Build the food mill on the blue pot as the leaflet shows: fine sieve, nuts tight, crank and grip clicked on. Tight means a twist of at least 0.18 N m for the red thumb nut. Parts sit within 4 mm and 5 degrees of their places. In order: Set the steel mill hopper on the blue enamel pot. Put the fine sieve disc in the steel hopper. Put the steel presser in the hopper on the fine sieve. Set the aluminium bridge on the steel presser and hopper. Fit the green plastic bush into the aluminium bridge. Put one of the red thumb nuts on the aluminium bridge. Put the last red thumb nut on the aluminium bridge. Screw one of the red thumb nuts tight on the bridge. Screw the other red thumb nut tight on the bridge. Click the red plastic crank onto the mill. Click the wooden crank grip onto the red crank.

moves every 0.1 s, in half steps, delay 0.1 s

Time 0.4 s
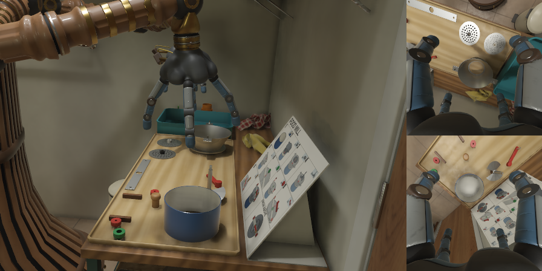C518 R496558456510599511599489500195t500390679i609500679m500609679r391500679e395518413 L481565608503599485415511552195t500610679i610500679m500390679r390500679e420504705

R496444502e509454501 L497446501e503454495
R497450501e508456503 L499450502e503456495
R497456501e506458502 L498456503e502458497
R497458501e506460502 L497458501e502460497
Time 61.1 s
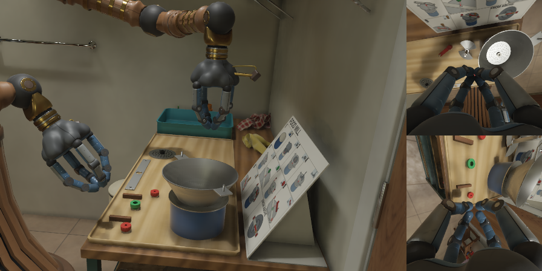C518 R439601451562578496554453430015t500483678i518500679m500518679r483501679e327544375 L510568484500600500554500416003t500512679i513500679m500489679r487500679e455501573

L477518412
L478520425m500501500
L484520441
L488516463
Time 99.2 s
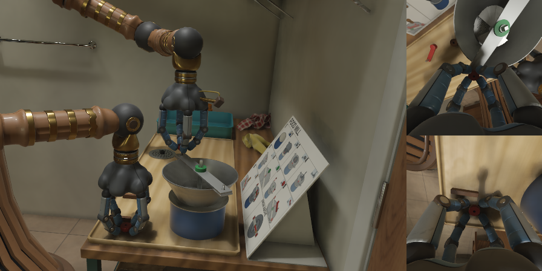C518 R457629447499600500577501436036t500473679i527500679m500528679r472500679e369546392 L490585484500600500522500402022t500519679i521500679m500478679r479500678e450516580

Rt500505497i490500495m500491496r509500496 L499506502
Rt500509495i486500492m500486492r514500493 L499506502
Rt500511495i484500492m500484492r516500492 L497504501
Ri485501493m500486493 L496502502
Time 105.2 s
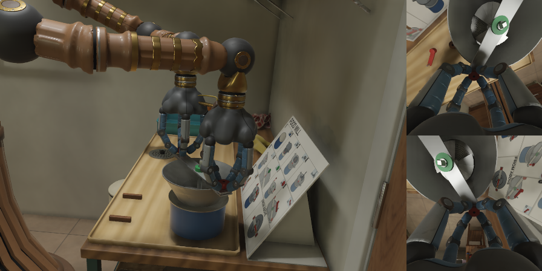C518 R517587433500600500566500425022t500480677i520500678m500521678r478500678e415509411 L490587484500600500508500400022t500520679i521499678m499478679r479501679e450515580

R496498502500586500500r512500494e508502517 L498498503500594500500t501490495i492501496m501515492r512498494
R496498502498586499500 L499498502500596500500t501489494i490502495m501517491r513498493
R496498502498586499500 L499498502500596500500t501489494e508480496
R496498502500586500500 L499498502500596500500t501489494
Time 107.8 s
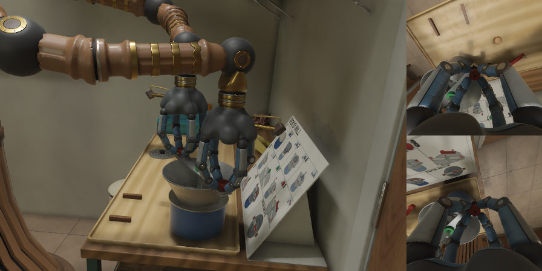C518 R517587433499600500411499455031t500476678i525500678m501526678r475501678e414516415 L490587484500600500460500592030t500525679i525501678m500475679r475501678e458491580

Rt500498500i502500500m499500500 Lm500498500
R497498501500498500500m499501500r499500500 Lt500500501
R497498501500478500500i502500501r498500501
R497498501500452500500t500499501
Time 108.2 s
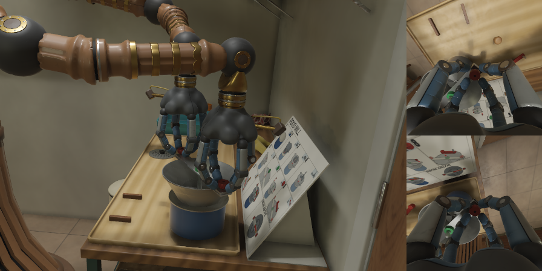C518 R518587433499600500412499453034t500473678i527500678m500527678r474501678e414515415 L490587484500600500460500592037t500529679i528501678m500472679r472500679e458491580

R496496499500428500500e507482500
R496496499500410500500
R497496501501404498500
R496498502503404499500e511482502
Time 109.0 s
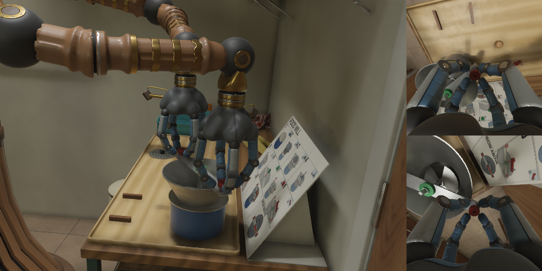C518 R517587433500600500524500403036t500472679i528500679m500528678r472501679e414511411 L490587484500600500442500581036t500528679i528501678m500472679r472500679e458491580

R497496501500408500500 L498500503500410500500
R497496501502408501500 L499498502500408500500e495522497
R497498501502406501500e512482511 L497498501500408500500
R498498503500406500500e514474507 L497500501500406500500
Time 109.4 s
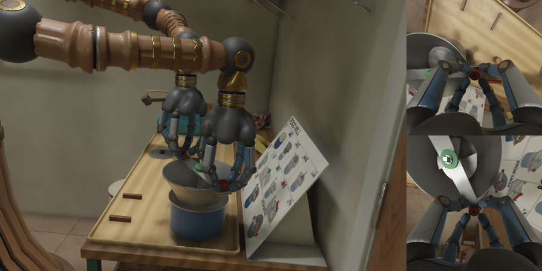C518 R517587433500600500582500443036t500472679i528500679m500528678r472501679e415509410 L490587484499600500404499526036t500528679i528501678m500472679r472500679e457496581

R499496502500406500500 L497498501499404497500
R497496501500406500500 L496500502501406498500
R496498502500406500500e511486509 L496498502500408500500e493524496
R496498499500408500500 L499498502500408500500
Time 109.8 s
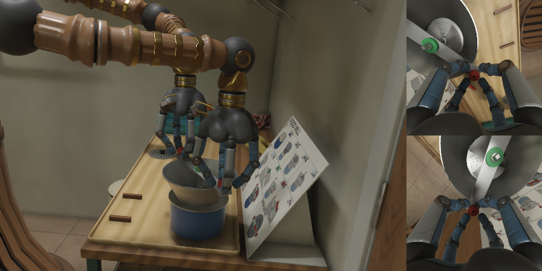C518 R518587433500600500599500511036t500472679i528500679m500528678r472501679e416505409 L490587484500600500410500456036t500528679i528501678m500472679r472500679e456499581

R497496501500408500500 L499498502500408500500
R496498502500408500500 L497498501498408499500
R496498502500408500500e513488513 L496498502501408498500e492524494
R497496501500408500500 L499498502501408498500
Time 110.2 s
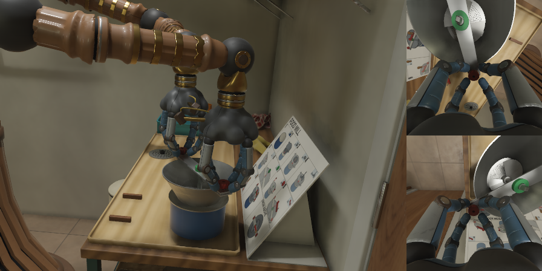C518 R517587433500600500568500573036t500472679i528500679m500528678r472501679e416503408 L490587484500600500460500408036t500528679i528501678m500472679r472500679e455503582

R497496501500408500500 L497500501500408500500
R496498502500408500500 L497498501500408500500
R497498501500408500500e513488513 L497498501500408500500
R497498501500408500500 L499498502501408498500
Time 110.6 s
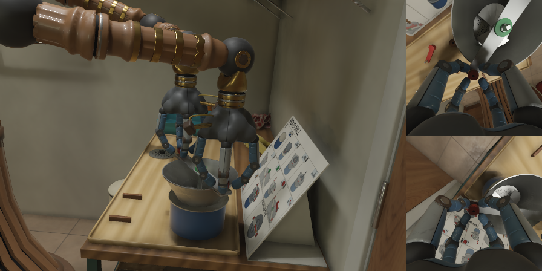C518 R517587433500600500504500600036t500472679i528500679m500528678r472501679e416502407 L490587484499600500530500405036t500528679i528501678m500472679r472500679e453508581

R499496502500408500500 L499498502501408498500e488530489
R496498502500408500500 L497500501500408500500
R496498502500408500500 L496500502500408500500
R497498501500408500500e508492513 L496498502501408498500
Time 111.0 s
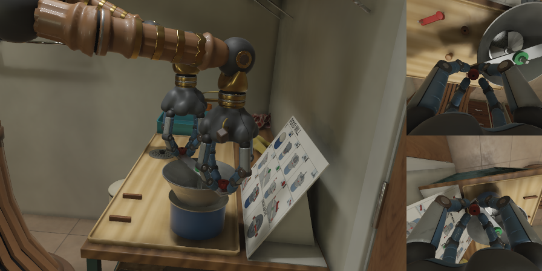C518 R518587433500600500438500578036t500472679i528500679m500528678r472501679e417499407 L491587484499600500585500447036t500528679i528501678m500472679r472500679e451514581

R497498501500408500500 L497498501501408498500
R497496501500408500500 L497498501500408500500
R496496502500418500500 L497498501500420500500
R496498502500442500500e506496513 L497500501500442500500
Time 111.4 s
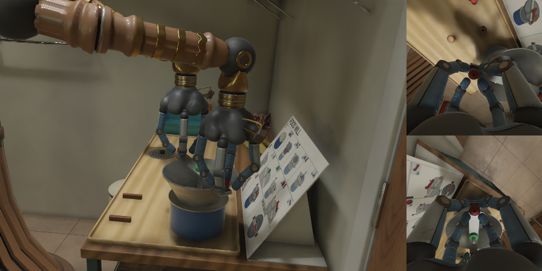C518 R518587433499600500402499520036t500472679i528500679m500528678r472501679e417498407 L490587484500600500599500514036t500528679i528501678m500472679r472500679e448520580

R497498501500460500500 L499498502501460498500
R497496501501466498500 L497500501500466500500
R497498501500466500500 L497498501500466500500
R496498502500472500500e516472513 L499498502500466500500
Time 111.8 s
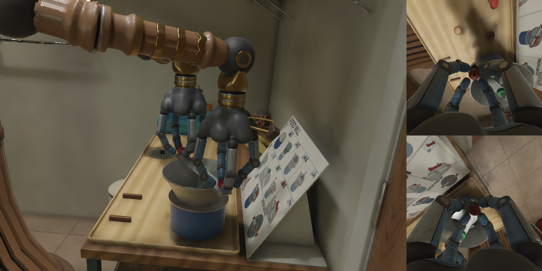C518 R517587433500600500401500487036t500472679i528500679m500528678r472501679e417497407 L490587484500600500589500545036t500528679i528501678m500472679r472500679e447523579

R498498503e516460513 L499498502500476500500
Re511476512 L496500502500488500500
R497496501500500500500
L497498501
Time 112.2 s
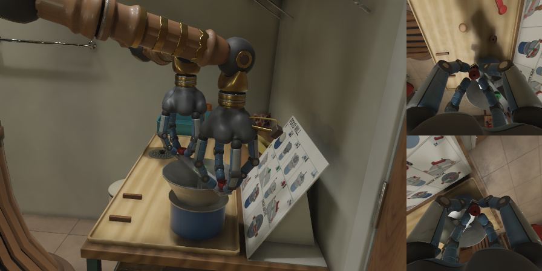C518 R518587433500600500402500478036t500472679i528500679m500528678r472501679e419491407 L490587484500600500581500558036t500528679i528501678m500472679r472500679e446524578

hold
hold
hold
R494496501
hold
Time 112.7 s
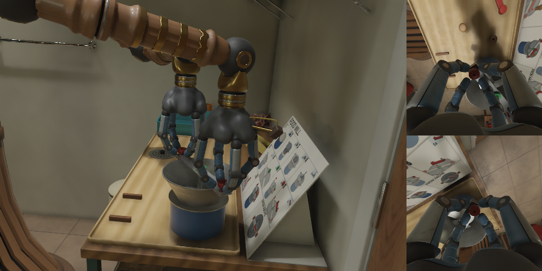C518 R517587433500600500402499478036t500472679i528500679m500528678r472501679e419491407 L490587484500600500582500558036t500528679i528501678m500472679r472500679e446524578

R496496502
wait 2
Rt500503500i497500500m500498501r503499500 Lt500496499i498499500m500502500r502500500
Rt500506500i495500500m500496501r505499500 Lt500494499i493499500m500505500r508500500
Ri495500500m500495500 Lt500495500i496500501r505500500
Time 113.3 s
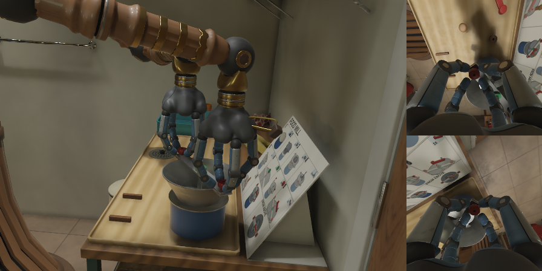C518 R517587433500600500402499478035t500473679i528500679m500528679r473500679e419491406 L490587484500600500582500558035t500527679i527500678m500472679r472500679e446524578

Rt500506500i495500500m500494500r505500500 Lt500496500i496500500m500505500r505500500
Rt500501500i495500500m500494500r505500500 Lt500501500i501500500m500505500r505500500
Rt500503498i496500498m500496498r503500498 Lt500498499i496500498m500502499r502500499
Rt500506496i491500495m500492495r507500496 Lt500494497i491500496m500506496r507500496
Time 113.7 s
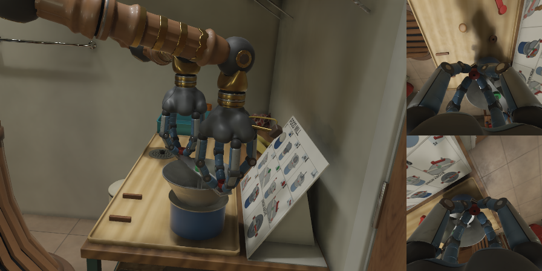C518 R517587433500600500402499478025t500478680i523500680m500523680r478500679e419491406 L490587484500600500582500558026t500523679i524500679m500478679r478500679e446524578

Rt500508496i490500494m500491494r508500495 Lt500492496i488500495m500508495r508500495
R496498502500504500500 Li490501495m500507496
R496498502500528500500
R496496502500554500500 Lt500494497
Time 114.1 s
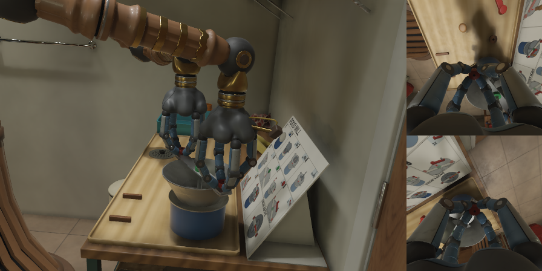C518 R517587433499600500402499479023t500479679i522500679m500522678r479500678e419491406 L490587484500600500582500558023t500522678i523499679m500479678r480500678e446524578

R496496502500574500500t500507496i490500495e504504515
R496498502498588499500t500509495i488500493m500489494r509500495
R496498502498592499500i486501493m500488494r511500495
R496496502500592500500e508506517
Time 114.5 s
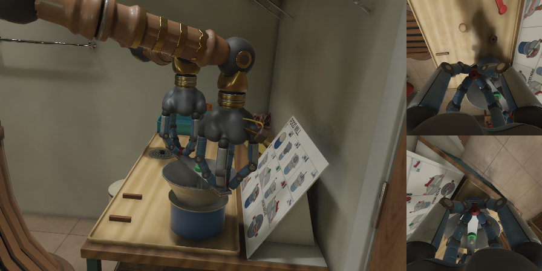C518 R517587433500600499405500532023t500479679i522499678m500521678r479500678e418492406 L490587484500600500582500558023t500522678i523499678m500479678r480500678e446524578

R496496502500594500500t500509495r510499495 L497498501500516500500
R498496503500594500500 L497498501500540500500
R496496502501592498500e507504514 L499498502500562500500t500492496i488502494m501508496r509500495e508486498
R496496502500592500500 L499498502498578499500t500491496i486502493m501510495r510500495
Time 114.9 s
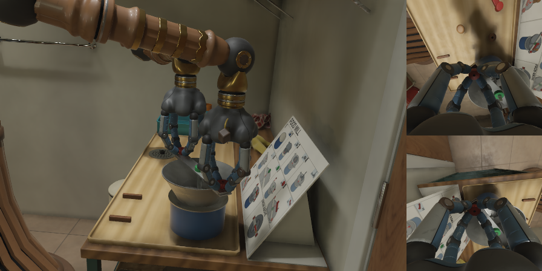C518 R517587433499600500449500586023t500479678i522499678m500521678r480500678e418493406 L490587484499600500589500546023t500522678i523499678m499479678r480500678e447523579

R498496503500594500500 L499496502498588499500r511500495
R497498505500594500500e508506517 L499498502500592500500
R497496505500592500500 L499498502500594500500
R498496503500592500500 L497498501498594499500i486503493r510500494
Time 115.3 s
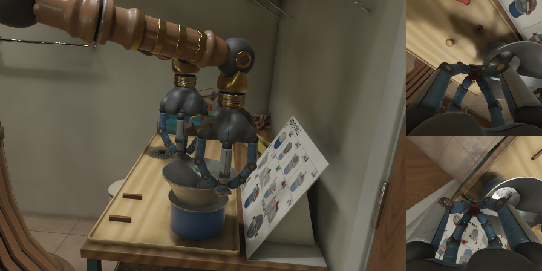C518 R517587433500600500518500598023t500479678i522499678m500521678r479500678e418493406 L490587484500600500599500483022t500521678i523499678m500479678r480500678e449518580

R498496503500594500500e506504516 L497498501498592499500
R495496504500594500500 L499498502500592500500
R495496504500592500500 L500498500500594500500m502511494r510501495e509480494
R495496504500592500500 L500496500499594502500
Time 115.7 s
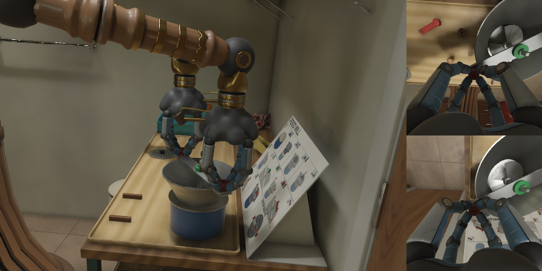C518 R517587433500600500578500563023t500479678i521499678m499521678r479499678e418493406 L490587484500600500563500423022t500521678i523499678m500479678r480499677e452511581

R497496505500594500500e508504517 L500498500499592502500
R497496505500594500500 L500498500500592500500
R497496505500592500500 L498498499498594499500
R495498504500592500500e506508516 L498498499497594501500
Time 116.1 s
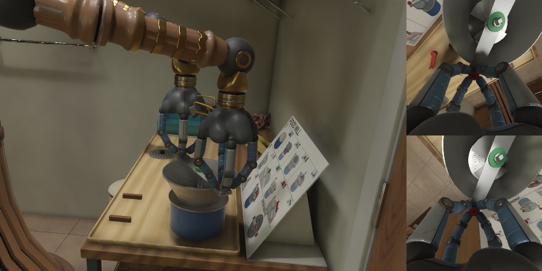C518 R517587433500600500600500496023t500479678i521500678m499521678r479500678e418494406 L490587484500600501497501400023t500521678i522499678m499479678r480499678e454506581

R497498505500594500500i488500493m501487493r512500493 L498498499499592502500i486501493m501512494r512501494
R506496513497600505500e523500542 L477498484503604495500e504484476
R492500497496476499500e507500512 L513496509504502498500
Li487502494m502512494r513500493
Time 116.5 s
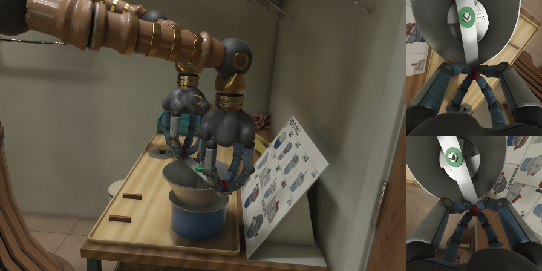C518 R517587433501600503575501433022t500480678i522500678m500522678r480501677e416496404 L490587484498600497460496408022t500522679i522499678m499480677r480500678e454505584

hold
R495496497
hold
Rt500505498i491500496m501491495r507500497 Lt500494497i491502496m501507497r508500496
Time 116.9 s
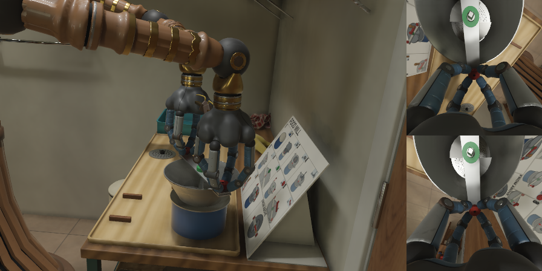C518 R516587432503600503591499458022t500479678i523500678m500521678r480500677e415496402 L493587486497600496461495408022t500522679i522499679m500480677r480500678e454505584

R497496501502506501500 L496496502498506499500t500493496i490502495m501508496r509500495
R497496501503516502500 L496498502497516498500t500494496r508500495
R497498501503528502500t500506497 L498498503497528498500t500494497m501507496r508500496
R497498501501542503500 L498496503499542497500
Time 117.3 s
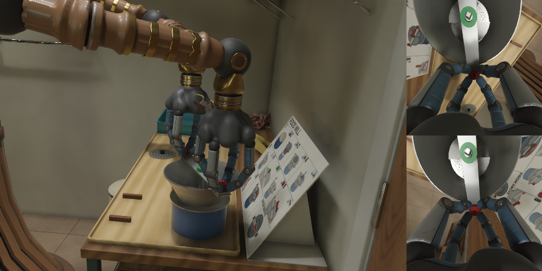C518 R516587431502600504588501453023t500479679i523500679m501521678r480500677e415496402 L493587485498600495455495411023t500523679i523499679m500480677r480500678e454504585

R497496501499562502500e511504517 L497496501501562496500t500493497m502508496r509499496
R497496501498578503500t500508496i489501494m499490495r508500496 L497496501501576496500t500491496i488501494m502509496r510499495
R497496501498586503500t500509495i487502493m499489494r510499495e509500518 L497496501502586497500t500491495i486501493m502511495r512499494
R498496503496588502500t500510495i486502493m499488494e507514522 L497496501504590498500m501511494
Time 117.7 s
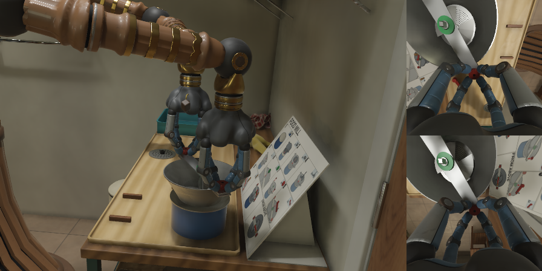C518 R516587431501600504559502419023t500478679i523499679m501521677r480500677e415497403 L493587485499600496421496438023t500523679i523500679m500480677r480500678e455501585

R498496503496584502500r511499494 L497496501504588498500r511500494
R497496501496580502500i487502494 L497496501502586497500
R497496501497578501500m499488494 L497498501502584497500
R497496501497578501500 L496496502502584497500e504492483
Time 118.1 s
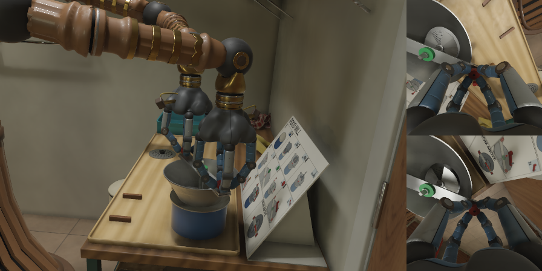C518 R516587432500600501499501400022t500479678i522499678m501521677r480500677e415500405 L493587485499600499400499501022t500522678i523499679m500480677r481500677e457497582

R496496499497578501500 L498496503503584499500
R497496501497578501500 L498498503503584499500
R497496501500578500500e509502518 L498498503500584500500i485503492m502513493
R497496501500572500500 L496496502500580500500
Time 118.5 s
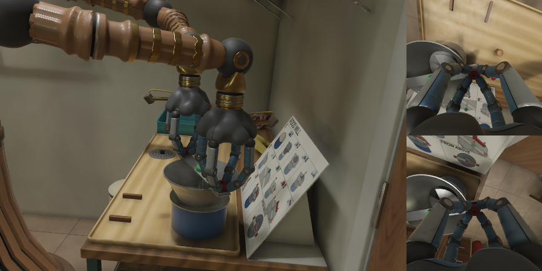C518 R516587432500600500443499418022t500479678i522499678m500521678r479500677e415502406 L493587485500600501421500561022t500522678i523499679m500479677r481499678e457494581

R496496499498544499500 L496496502500550500500
R496496499498516499500i489502494
hold
hold
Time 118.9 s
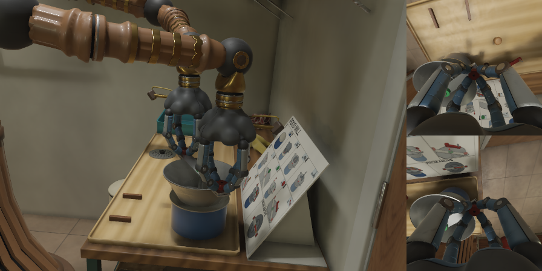C518 R516587432500600500418500443022t500479678i522499678m500521678r479500677e415502406 L493587485500600500450500586022t500522678i523499679m500479678r480499678e458492581

R497494501t500507496i492502496m499490495r509499495 L498496503t500495498i489502495m501510495r509501496
Rt500502499i497501499m500497499r503500499 Lt500498499i496501498m501503498r503500498
Rt500499500i501500500m500501500r499500500 L496494502t500501500i501500500m500499500r499500500
R497494501t500499500i501500500r499500500 Li501500500m500499500r499500500
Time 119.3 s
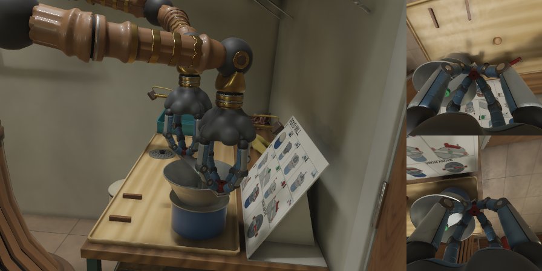C518 R516587432500600500418500443023t500479678i522500678m500522678r479500678e415502406 L493587485500600500450500586023t500522678i523499679m500479678r480500678e458492581

Rt500498500i502500500m500502500r499500500 Lt500502500i502500500m500499500r498500500
Rt500498499i503500499m500502499r499500499 Lt500502499i502500499m500498499r498500499
Rt500496500i504500500m500504500r497500499 Lt500503499i503500499m500497499r497500499
R496498502500494500500t500497500i503500500m500502500r497500499 Lt500502500r498500500
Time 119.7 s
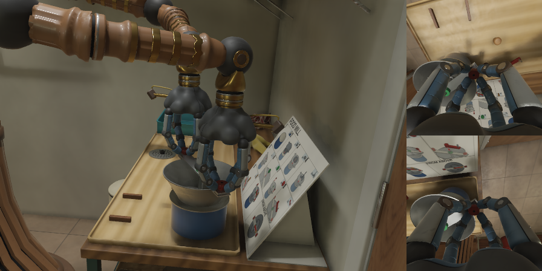C518 R516587432500600500418500443028t500476678i524500678m500524678r476500678e415502406 L493587485500600500449500586028t500524678i525499679m500477678r478499678e458492581

R496498502500472500500 Lm500498501r497500501
R496498502500446500500t500499500m500501500r498500501 Lt500502501i501501501m500498501r497500501
R499498502500426500500t500499500i501500500m500502500e514488514 Lm500498501r497501501
R497498501500412500500r499500501 Lr497501501
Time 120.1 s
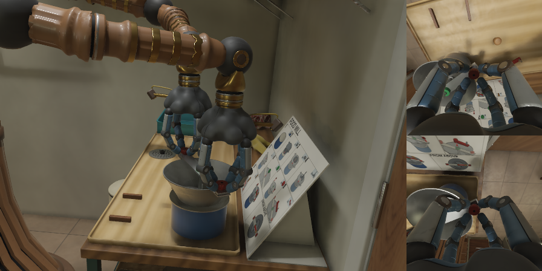C518 R516587432500600500432500427033t500473678i527500678m500526678r474500677e415502406 L493587485500600500449500586033t500527678i528499678m500474678r475499678e458492581

R497496501500408500500i501500501m500502501r499500501 L499498502
R496498502502408501500e512490515
R496498502499406502500t500499500
R497496501500406500500
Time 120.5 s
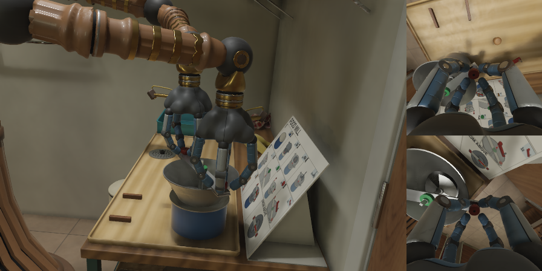C518 R516587432500600500494500400036t500472679i528500679m500528679r472500679e416499405 L493587485500600500449500586035t500528678i528500679m500473678r472500679e458492581

R497498501502406501500 L496498502500490500500
R497498501500408500500e510494514 L497498501501466498500m500499501
R496498502500408500500 L499498502501444498500e494526494
R497496501500406500500 L497498501500426500500
